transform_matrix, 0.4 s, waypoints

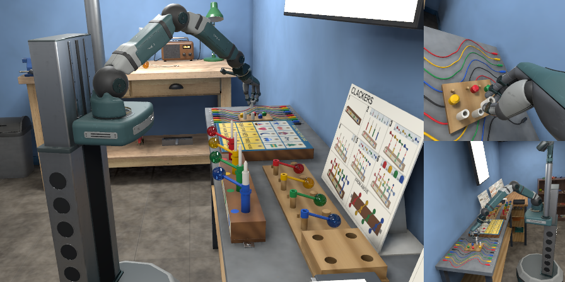R 465 579 92, 1 1 -100, 59 80 2, 8, tips 16 34 124, 24 56 126, 6 57 126. Base. Camera 657 -1297 541, -19 93 -32, 98 19 -2
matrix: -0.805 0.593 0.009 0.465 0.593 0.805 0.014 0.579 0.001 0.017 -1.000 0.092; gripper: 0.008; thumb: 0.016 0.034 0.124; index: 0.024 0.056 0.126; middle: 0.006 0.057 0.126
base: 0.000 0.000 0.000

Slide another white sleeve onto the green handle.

matrix: -0.752 0.658 0.033 0.470 0.659 0.752 0.036 0.488 -0.001 0.049 -0.999 0.124; gripper: 0.000; thumb: 0.016 0.045 0.120; index: 0.023 0.050 0.123; middle: 0.006 0.051 0.122
